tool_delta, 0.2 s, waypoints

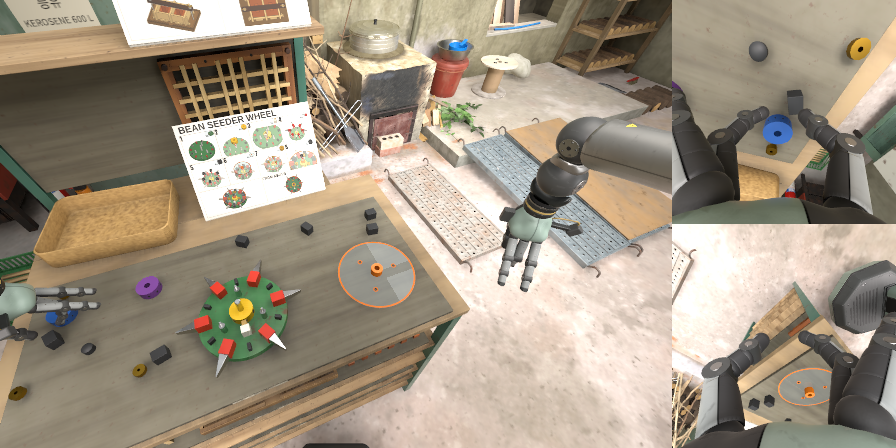R 417 586 435, 0 100 0, -29 0 -96, 33, tips 0 -26 145, 23 102 129, 0 25 146, -23 101 131. L -640 641 270, 0 100 -1, -78 -1 -62, 33, tips 0 26 145, 23 -102 129, 0 -25 147, -23 -103 129. Base. Head 0 48. Camera 730, 0 75 67, 100 0 0

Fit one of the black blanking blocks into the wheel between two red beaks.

R500500500500500500501t500500500i500500500m500500500r500503497 L490518503500499487499t500500500i500500500m500500500r500500500 B500500500
